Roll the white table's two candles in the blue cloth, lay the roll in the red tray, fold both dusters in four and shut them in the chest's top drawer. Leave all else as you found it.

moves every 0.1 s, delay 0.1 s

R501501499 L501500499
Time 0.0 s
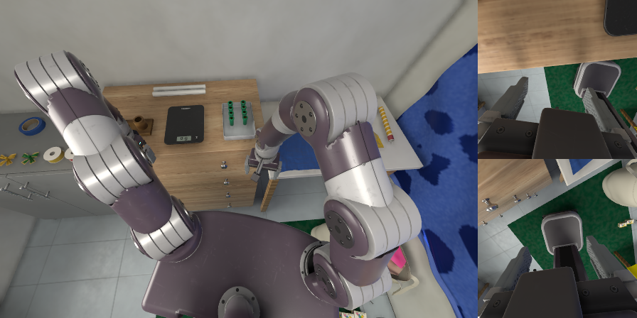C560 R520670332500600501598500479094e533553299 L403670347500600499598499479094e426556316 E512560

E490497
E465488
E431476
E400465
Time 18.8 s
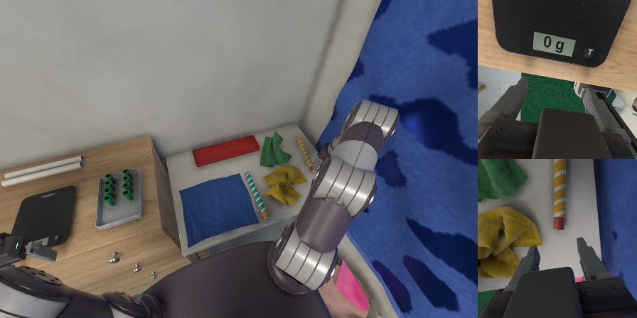C552 R591682387494597524595498530064e569579333 L355656276501600500594499534094e400550258 E480552

R495509541507508502500
R495509539507507502496
R496508537506507502500
R497507533505506502500
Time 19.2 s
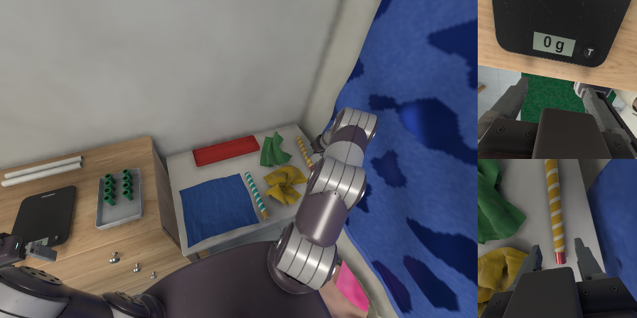C552 R589686405494594533598499520056e568589339 L355656276501600500594499534094e400550258 E480552

R498504520504504501500
R499502507
hold
hold
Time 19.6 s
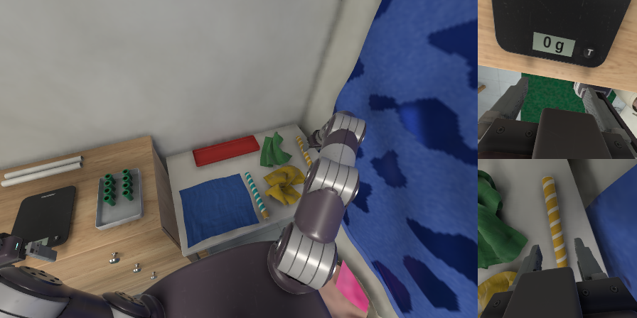C552 R588687412494593537599500515056e567593341 L355656276501600500594499534094e400550258 E480552

hold
hold
R500508503
R499516506
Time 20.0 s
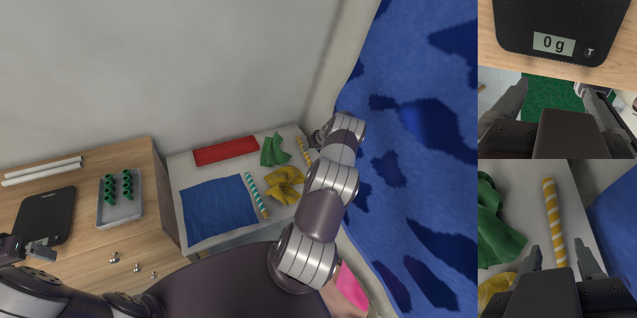C552 R588687412495593537599500515056e567593341 L355656276501600500594499534094e400550258 E480552

R498521508
R499522509
R499523509
R499523509
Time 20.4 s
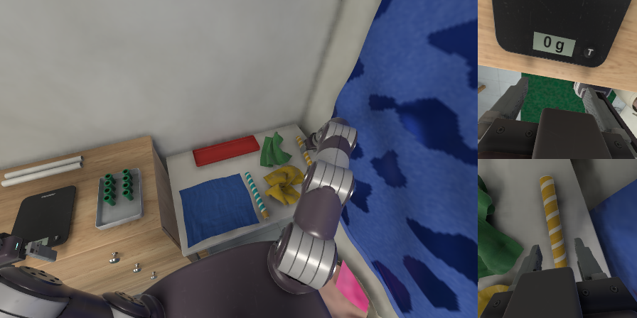C552 R588698416494593537599500515056e567605344 L355656276501600500594499534094e400550258 E480552

R498522509
R498519507
R499510504
R500504501
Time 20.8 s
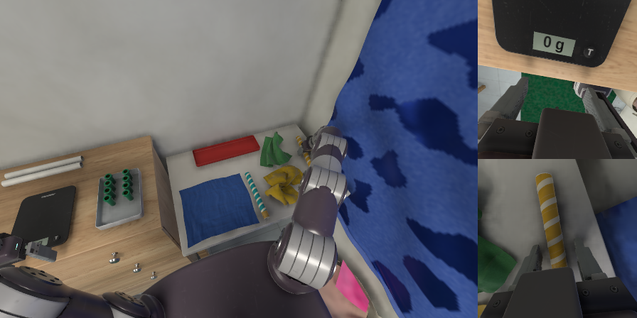C552 R587704419495593537599500515056e566614345 L355656276501600500594499534094e400550258 E480552

R500504500500500500497
hold
R500504500500500501497
hold
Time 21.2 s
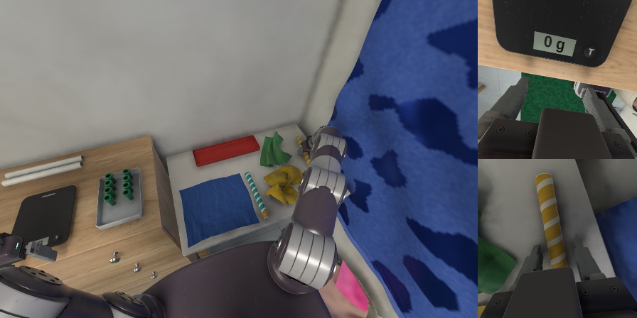C552 R587704420495593537599500515051e566615345 L355656276501600500594499534094e400550258 E480552

R500504500501500500497
hold
R499504500500499501497
hold
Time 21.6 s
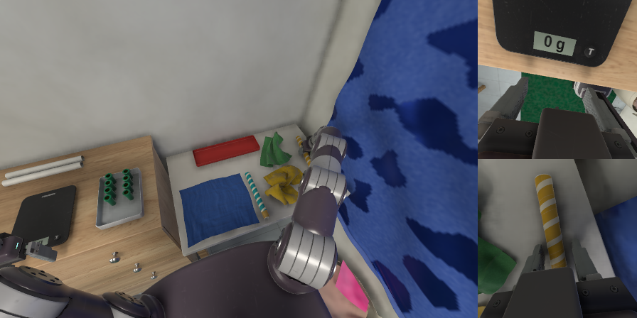C552 R588704420495593537599500515044e566615345 L355656276501600500594499534094e400550258 E480552

R500504500500500500497
hold
R499504500500500501497
hold
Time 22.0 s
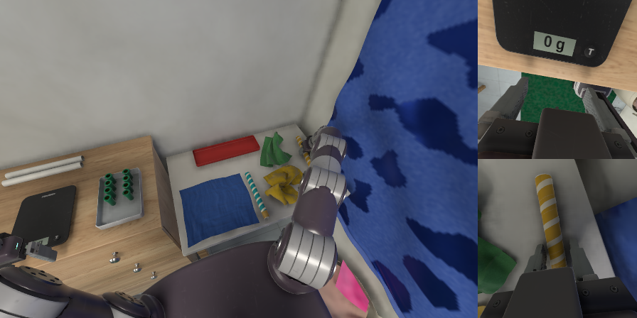C552 R588704420495593537599500515038e566615345 L355656276501600500594499534094e400550258 E480552

R499504500501500500497
hold
R499504499500500501497
hold
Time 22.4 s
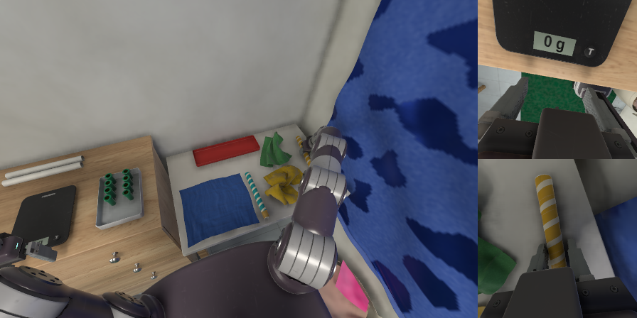C552 R587704420495593537599500515032e566615345 L355656276501600500594499534094e400550258 E480552

R500504500500500500497
hold
R499504500500500501497
hold
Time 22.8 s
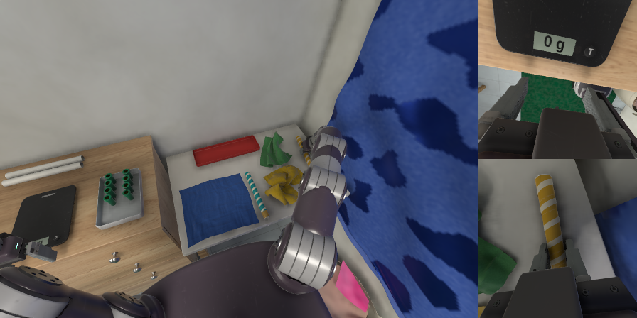C552 R587704420495593537599500515027e566615345 L355656276501600500594499534094e400550258 E480552

R500504499500500500497
hold
R500504499500500501497
hold
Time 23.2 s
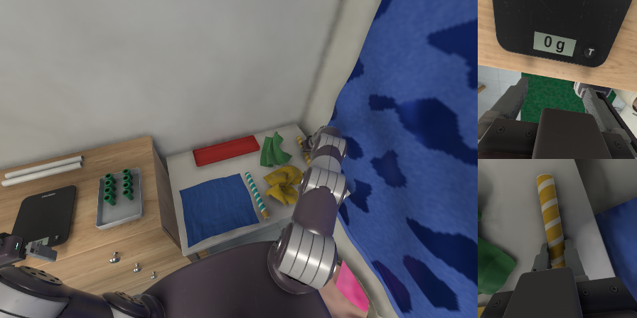C552 R588704420495593537599500515025e566615345 L355656276501600500594499534094e401550258 E480552

hold
hold
R500486496500498500500
R500469492500497500500
R501460491501496500500
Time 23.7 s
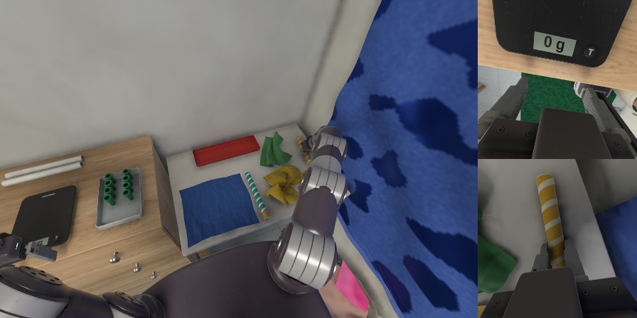C552 R587700419494593537599500516025e566607344 L355656276501600500594500534094e400550257 E480552

R499466489500495500500
R496475488500492500500
R492485487500488501500
R487489485500485501500
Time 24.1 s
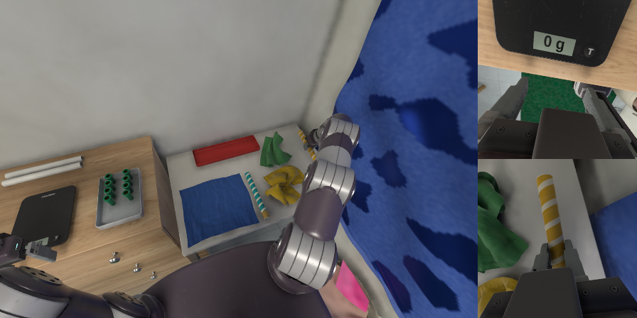C552 R587689415492593537597499523025e567597343 L355656276501600500594499534094e401550258 E480552

R481490482500485500500
R474490479500484500500
R468492477499483500500
R462493475499482500500
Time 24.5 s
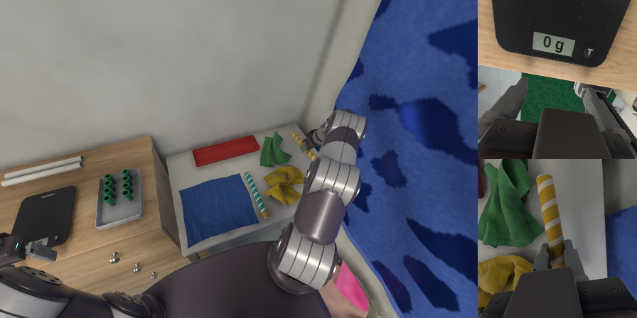C552 R577684407483593534588499547025e564586339 L355656276501600500594500534094e400550258 E480552

R458493473500482501500
R454494471500481501500
R452496469499481501500
R450497468499480500500
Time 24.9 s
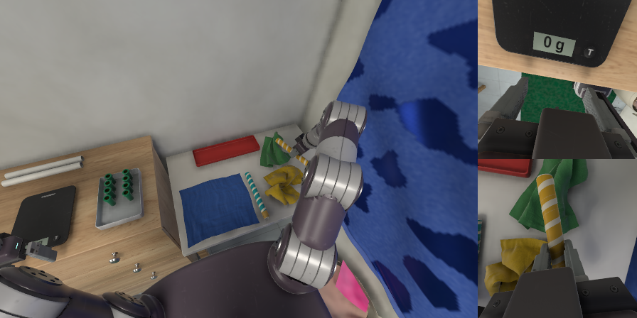C552 R559681396475593528572499569025e556576336 L355656276501600500594500534094e400550258 E480552

R451497469500480500500e478482495 Le500501500
R453499470500481501500
R454500470499481501500
R454501469499481501500
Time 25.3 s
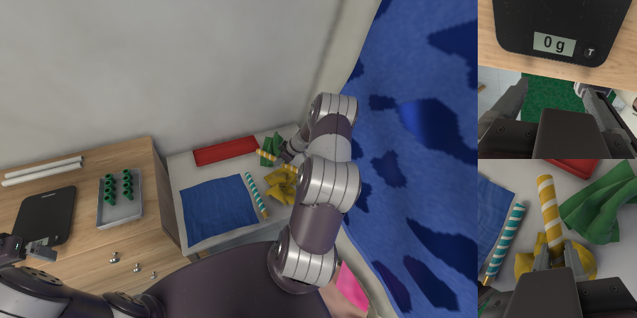C552 R541680385469593521553499585025e549571334 L355656276501600500594499534094e401550258 E480552

R453502468500482501500
R453503468500483501500
R453504469500483500500
R453506469500483500500
